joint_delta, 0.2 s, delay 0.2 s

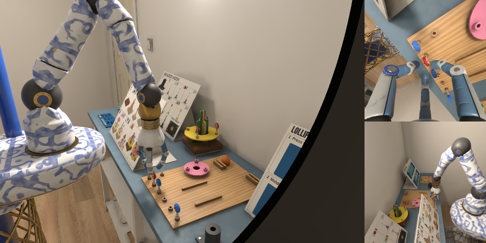R joints 0 29 -34 133 36 27 -3, 346 -163 887, 0 0 -100, 50 -87 0, 28, tips 0 -22 147, 19 11 147, -19 11 147. Torso joints 573. Base. Camera 90 -862 1345, 44 82 -37, 88 -47 0

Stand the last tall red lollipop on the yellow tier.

R537527543497535475464491t500503500i497498499m503499499 B500500500
